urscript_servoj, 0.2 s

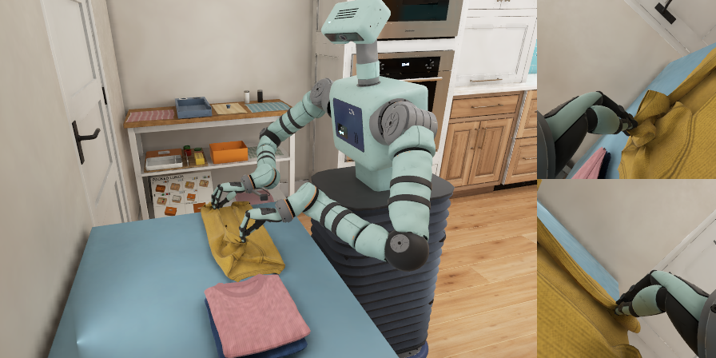R joints 43 44 -69 114 -5 -87 119, 517 -121 31, 62 1 -79, 79 1 62, 0, tips 12 33 106, 17 42 105, 3 40 106. L joints 28 47 -51 128 2 -84 98, 475 148 62, 54 -3 -84, -84 5 -54, 0, tips 13 -45 103, 19 -42 105, 2 -39 106. Torso joints 218. Base. Camera 633 992 588, -24 -89 -39, -96 27 -2
servoj([0.7430, 0.7683, -1.2007, 1.9859, -0.0876, -1.5233, 2.0690]) # right
rq_move(255) # right
set_thumb([0.012, 0.033, 0.106]) # right
set_index([0.017, 0.042, 0.105]) # right
set_middle([0.003, 0.040, 0.106]) # right
servoj([0.4864, 0.8117, -0.8901, 2.2393, 0.0315, -1.4698, 1.7190]) # left
rq_move(255) # left
set_thumb([0.013, -0.045, 0.103]) # left
set_index([0.019, -0.042, 0.105]) # left
set_middle([0.002, -0.039, 0.106]) # left
set_torso([0.218])
set_base([0.000, 0.000, 0.0000])

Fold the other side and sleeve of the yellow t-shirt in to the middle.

set_thumb([0.016, 0.067, 0.089]) # right
set_index([0.016, 0.023, 0.096]) # right
set_middle([0.004, 0.029, 0.100]) # right
servoj([0.4358, 0.8039, -0.9280, 2.2254, -0.1106, -1.4294, 1.7624]) # left
rq_move(254) # left
set_thumb([0.016, -0.066, 0.090]) # left
set_index([0.015, -0.023, 0.096]) # left
set_middle([0.005, -0.029, 0.100]) # left
